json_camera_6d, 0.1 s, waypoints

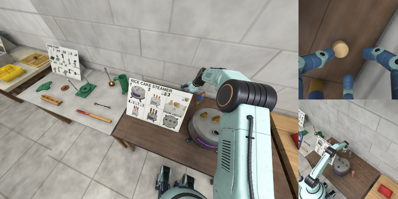R 315 -58 839, -10 36 93, 38 -85 37, 50, tips 0 -33 146, 29 16 147, -29 17 146. Base. Camera 723, 0 -59 -81
{"arm": {"position": [0.315, -0.058, 0.839], "rotation": [-0.920, -0.390, 0.048, 0.379, -0.848, 0.370], "gripper": 0.050, "thumb": [0.000, -0.033, 0.146], "index": [0.029, 0.016, 0.147], "middle": [-0.029, 0.017, 0.146]}, "base": [0.000, 0.000, 0.000]}

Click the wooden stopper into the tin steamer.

{"arm": {"position": [0.315, -0.058, 0.839], "rotation": [-0.919, -0.391, 0.049, 0.380, -0.848, 0.370], "gripper": 0.048, "thumb": [0.000, -0.032, 0.146], "index": [0.029, 0.016, 0.147], "middle": [-0.029, 0.017, 0.146]}, "base": [0.000, 0.000, 0.000]}
